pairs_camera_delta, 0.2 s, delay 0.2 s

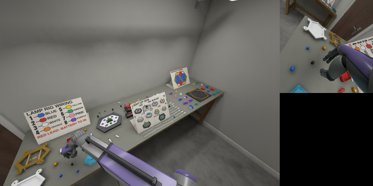R -494 458 680, 0 82 57, -99 6 -9, 26, tips 15 27 122, 24 68 123, 6 69 123, -8 32 78, -18 32 70. Base. Camera 1703, 0 -82 -57

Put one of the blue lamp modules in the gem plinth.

position x=-42 y=+64 z=-62 rotation rx=+0.2 ry=+6.2 rz=+5.0 thumb thumb_x=-1 thumb_y=+0 thumb_z=+0 index index_x=+0 index_y=+0 index_z=+0 middle middle_x=+0 middle_y=+0 middle_z=+0 ring ring_x=+0 ring_y=+0 ring_z=+0 little little_x=+0 little_y=+0 little_z=+0 | base forward=+0 left=+0 turn_left=+0.0
